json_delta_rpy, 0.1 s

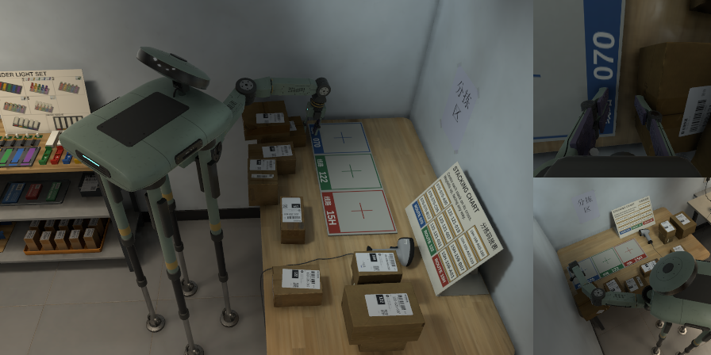R 827 -118 41, -12 13 -98, -70 70 17, 43. Base. Camera -735 -1062 1438, 57 45 -69, 61 -79 -1

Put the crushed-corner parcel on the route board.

{"arm": {"position": {"x": -5.7, "y": 5.6, "z": -1.1}, "grip": 0.37}}
